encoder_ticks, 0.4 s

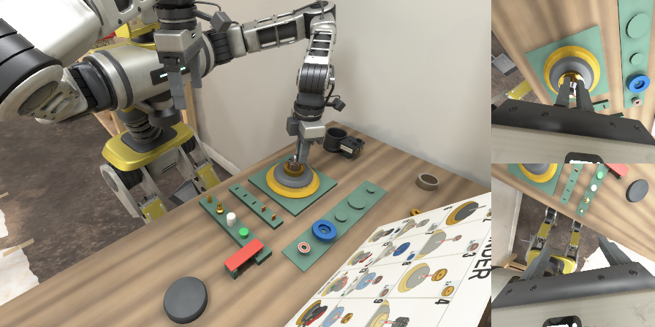R joints 118 24 -69 121 -51 102 -103, 229 -52 1072, 0 0 -100, 50 -87 0, 92. L joints 108 39 -110 111 100 -77 -64, 406 143 872, 0 0 -100, 74 -67 0, 13. Torso joints 320. Base. Camera 639 -371 1289, -50 60 -63, 78 63 -1
3387,2318,1264,3427,1471,3203,872,92,3276,2496,793,3311,3187,1170,1315,13,320,0,0,2048

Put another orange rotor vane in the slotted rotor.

3388,2319,1266,3424,1473,3205,871,92,3327,2453,816,3292,3251,1140,1378,13,318,0,0,2048
